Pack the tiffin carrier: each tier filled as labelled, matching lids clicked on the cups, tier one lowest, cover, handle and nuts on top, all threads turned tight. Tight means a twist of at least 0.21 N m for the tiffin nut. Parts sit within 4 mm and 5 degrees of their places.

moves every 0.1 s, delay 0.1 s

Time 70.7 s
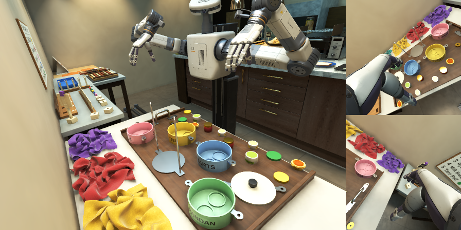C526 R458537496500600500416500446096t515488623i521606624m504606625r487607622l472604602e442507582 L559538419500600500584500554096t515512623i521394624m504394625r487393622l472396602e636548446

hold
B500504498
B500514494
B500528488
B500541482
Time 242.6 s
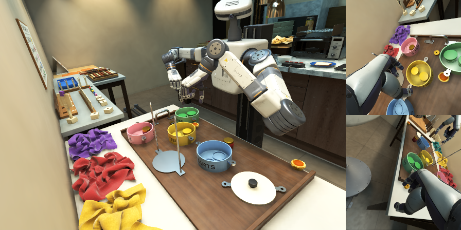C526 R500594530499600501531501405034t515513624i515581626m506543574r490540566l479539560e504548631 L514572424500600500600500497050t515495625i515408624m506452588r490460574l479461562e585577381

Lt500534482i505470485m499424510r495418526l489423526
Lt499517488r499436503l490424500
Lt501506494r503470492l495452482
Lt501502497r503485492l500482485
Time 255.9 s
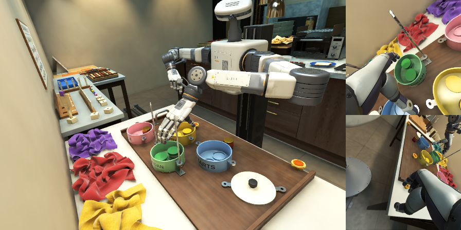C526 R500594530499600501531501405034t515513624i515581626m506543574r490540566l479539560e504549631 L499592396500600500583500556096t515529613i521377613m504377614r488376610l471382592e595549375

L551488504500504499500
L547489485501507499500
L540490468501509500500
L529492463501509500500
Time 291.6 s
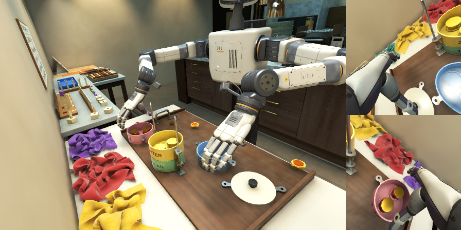C526 R449596436500600500422500437096t515470611i521624612m504624613r487625610l471620589e458540534 L530587350500600499583500556096t515530613i521377613m504376614r488376610l471382591e631539382

R503506500501522500500t500501501i500499501
R504511501500514500500t500500501i500499500
R504513501500506500500t500499500
Ri500501500
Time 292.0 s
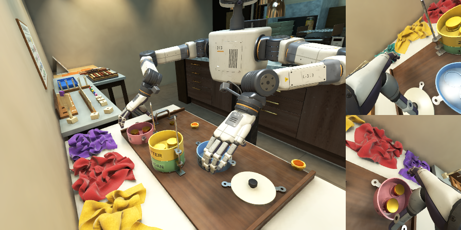C526 R450599436500600500407500463096t515470612i521623613m504625613r487625610l471620589e460541527 L530587350500600499583500556096t515530613i521377613m504376614r488376610l471382591e631539382

Rt500499500i500501500
hold
Rt500501500
R500501500
R499508500
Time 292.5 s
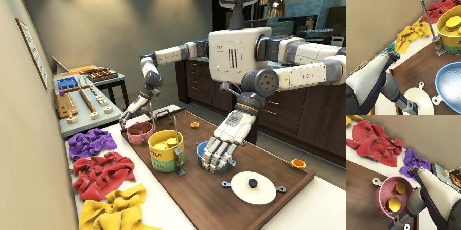C526 R450601436500600500406500465096t515469612i521624612m504625613r487625610l471620589e460542527 L530587350500600499583500556096t515530613i521377613m504376614r488376610l471382591e631539382

R499515500
R499519500
R500517500
R501512500e501503497
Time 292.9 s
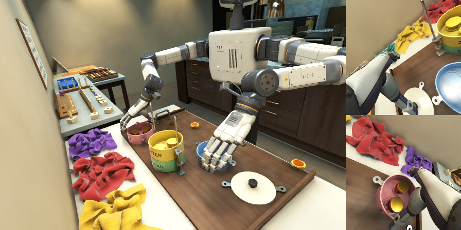C526 R450605436500600500406500465096t515470612i521624612m504625613r487625610l471620589e460544527 L530587350500600499583500556096t515530613i521377613m504376614r488376610l471382591e631539382

hold
hold
hold
Rt500503503i500493505m500494505r500494505l501497504
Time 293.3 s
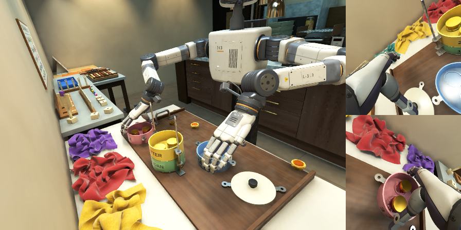C526 R450608436500600500407500465096t515470612i521624612m504625613r487625610l471620589e461545526 L530587350500600499583500556096t515530613i521377613m504376614r488376610l471382591e631538382

Rt500509507i500487509m500488509r500488509l501491508
Rt500511507i500487509m500488509r500487509l501490509
Rt500507505i500489507m500487508r500486507l500488509
Rt500500499i500495502m500499500r500495503l500496503
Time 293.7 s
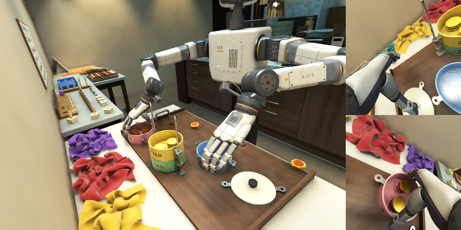C526 R450608436500600500406500465096t515474616i521617619m504616621r487613619l472610599e461545526 L530587350500600499583500556096t515530613i521377613m504376614r488376610l471382591e631538382

Rt500505501i500492502m500499498r500498501
R501503501501500500500t499514505i500490503m500499498r500499500
Rt499516506i499490503m500496500
Rt498515506i499486506m500491503r501496501l500499501
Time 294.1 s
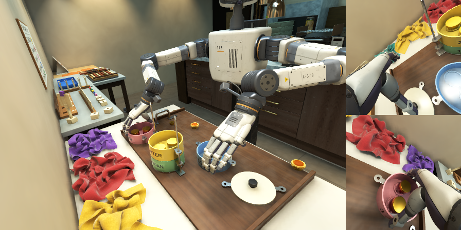C526 R450608436500600500406500465096t516476617i521615619m504615620r487611619l472607601e461545526 L530587350500600499583500556096t515530613i521377613m504376614r488376610l471382591e631538382

Rt498516505i499485506l500497502
hold
Rr501497501
hold
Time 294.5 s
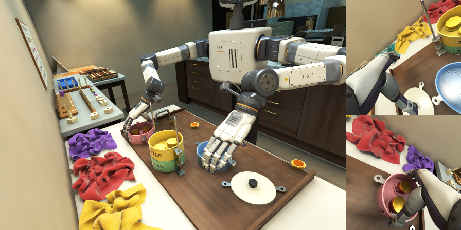C526 R450608436500600500406500465096t516477617i521615619m504614621r487611620l472604603e461545526 L530587350500600499583500556096t515530613i521377613m504376614r488376610l471382591e631538382

R499502500
R499499500
R499495500500501500500
R499486500
R499475499
R501462499t497514504r501496501
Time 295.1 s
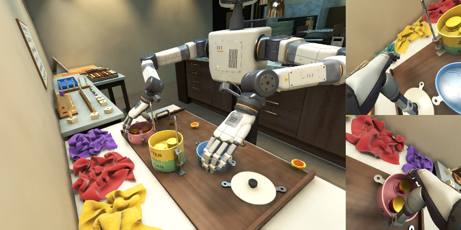C526 R450606436500600500406500465096t516478618i522616619m504615621r487611619l472604603e461544526 L530588350500600499583500556096t515530613i521377613m504376614r488376610l471382591e631539382

R502449498e498475502
R502441497e499470498
R503438495e501470495
R505438493e503470492
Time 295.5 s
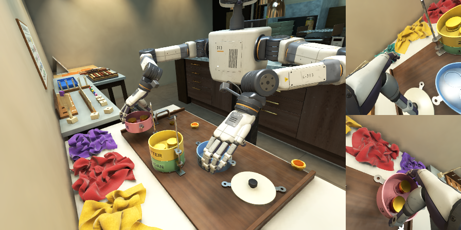C526 R450588435500600500406500466096t516478618i522616619m504615621r487611619l472604603e460536527 L530587350500600499583500556096t515530613i521377613m504376614r488376610l471382591e631538382

R506439490e505471489
R508439486t496514504m501492502r502496501e507471486
R511441483e510471481
R515445477500498500500e513473476
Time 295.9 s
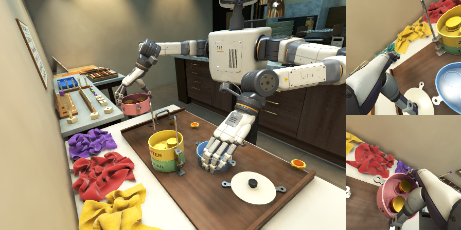C526 R452565432500600500406500465096t516478618i522616619m504615621r487611619l472604603e462525523 L530587350500600499583500556096t515530613i521377613m504376614r488376610l471382591e631538382

R519449471500495500500e517474471
R523459463500492500500e520479466
R527470456500492500500e525483459
R530483451500492500500e528489456
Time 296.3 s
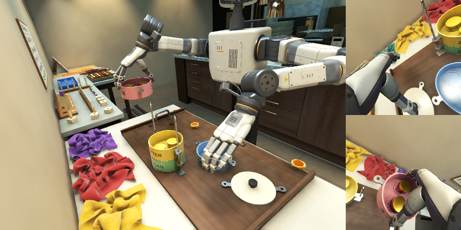C526 R460545421500600500408500460096t515478618i522616619m504615621r488612619l472604603e468515512 L530587350500600499583500556096t515530613i521377613m504376614r488376610l471382591e631539382

R532492449500492500500e531494455
R532498449500492500500e534498456
R533502448500492500500e539502456
R530512453499493501500e536506461
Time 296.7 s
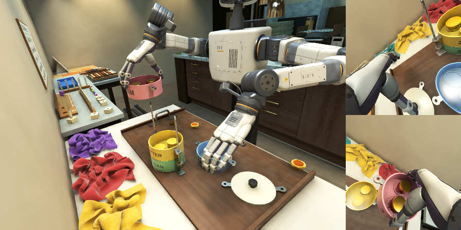C526 R472541402501600501413501450096t515478618i522616619m504615621r488612619l472604603e481512495 L530587350500600499583500556096t515530613i521377613m504376614r488376610l471382591e631538382

R524527462499496501500t498513504i497484505r501495502e527515472
R514537477499498500500e513519482
R506536489e503517492
R500525498
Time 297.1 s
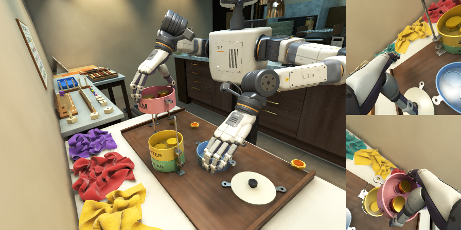C526 R483550387500600501417501444096t515477618i521615619m504615622r488611620l472604603e492516482 L530587350500600499583500556096t515530613i521377613m504376614r488376610l471382591e631538382

R500511501i498485505r502494502
hold
hold
hold
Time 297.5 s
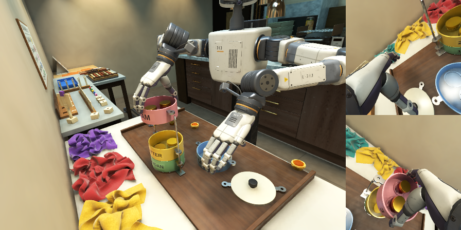C526 R483557386501600500417501444096t515477618i521615619m504615622r487611620l472604603e491519482 L530587350500600499583500556096t515530613i521377613m504376614r488376610l471382591e631539382

hold
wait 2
R499498500
R499498500
hold
